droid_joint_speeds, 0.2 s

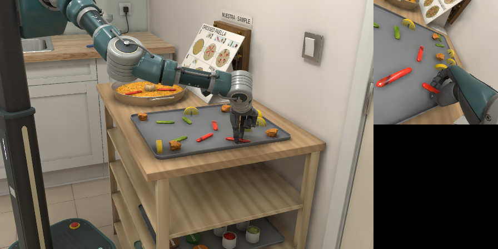R joints -11 62 19 52 101 -69 -81, 354 -635 19, -1 0 -100, 88 47 -1, 12, tips 15 34 124, 24 60 126, 7 61 125, -10 41 60, -21 40 55. Torso joints 803. Base. Camera -541 -1327 519, 64 66 -38, 72 -69 1

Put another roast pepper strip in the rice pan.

[-0.20, 0.08, 0.18, 0.20, 0.03, -0.03, 0.16, 1.00, 0.000, 0.000, 0.000, 0.000, 0.000, 0.000, 0.000, 0.000, 0.000, 0.000, 0.000, 0.000, 0.000, 0.000, 0.000, 0.000, 0.000, 0.000, 0.00]
